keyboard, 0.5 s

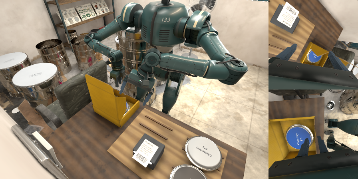R -126 620 759, -4 100 0, 44 2 90, 29. L -20 474 480, -40 91 -13, -89 -35 31, 110. Base. Camera 763, -2 66 75, 100 3 0

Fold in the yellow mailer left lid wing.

R> a11 r84 s15 k1 q18 j5 L> a4 f2 s10 i4 q2 j1
